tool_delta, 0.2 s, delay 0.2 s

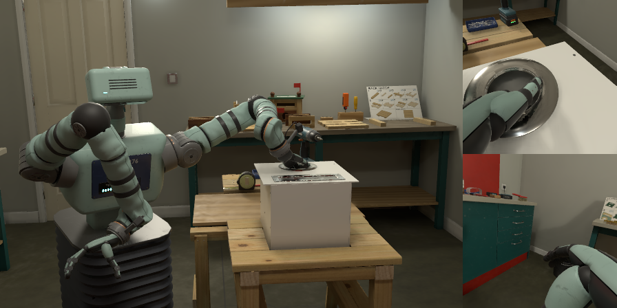R -349 508 1059, 4 75 -66, -95 -19 -27, 81, tips 13 -19 99, 18 97 99, 3 98 101. L 221 368 1405, 58 72 -37, -5 -42 -90, 0, tips 54 -82 65, 18 -48 75, 4 -48 68. Base. Camera 1337, -1 20 98, 100 3 0

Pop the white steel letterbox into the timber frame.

R500501499500500500500t499500500i500500500m500500500 L470478534499499500501t500502502i501503492m500501494
